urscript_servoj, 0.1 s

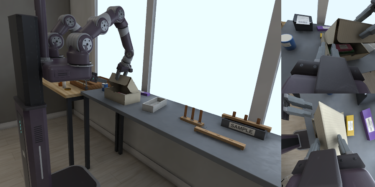R joints -13 51 -2 104 -123 -31 51, 478 8 176, 3 45 -89, 100 2 5, 60. L joints 1 37 76 91 -16 -96 -3, 418 135 130, 92 -26 -28, -25 -97 6, 22. Torso joints 799. Base. Camera -382 -1111 445, 67 69 -26, 73 -68 6
servoj([-0.2298, 0.8835, -0.0287, 1.8132, -2.1506, -0.5458, 0.8816]) # right
rq_move(93) # right
servoj([0.0244, 0.6451, 1.3201, 1.5930, -0.2877, -1.6831, -0.0535]) # left
rq_move(197) # left
set_torso([0.799])
set_base([0.000, 0.000, 0.0000])

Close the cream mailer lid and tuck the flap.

servoj([-0.2395, 0.8241, 0.0700, 1.8709, -1.8074, -0.4506, 0.4778]) # right
rq_move(113) # right
servoj([0.3281, 0.4750, 1.1742, 1.7736, -0.6487, -1.3341, -0.0568]) # left
set_base([0.000, 0.000, 0.0002])
